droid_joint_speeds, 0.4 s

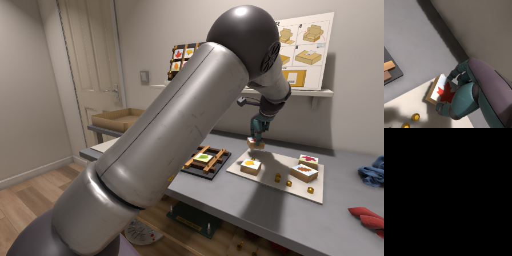R joints 22 45 31 64 3 46 -44, 711 25 897, 0 0 -100, 80 61 0, 32, tips 15 14 124, 15 80 125, 7 44 66, -10 40 59, -21 40 53. Torso joints 529. Base. Camera 46 -220 1153, 71 64 -30, 67 -75 -1

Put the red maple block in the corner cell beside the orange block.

[-0.41, -0.43, -0.24, 0.61, -0.08, -0.44, 0.71, 0.82, 0.000, 0.000, 0.000, 0.000, 0.000, 0.000, 0.000, 0.000, -0.006, 0.000, 0.001, -0.003, -0.001, 0.001, -0.002, 0.000, 0.000, 0.000, 0.000]
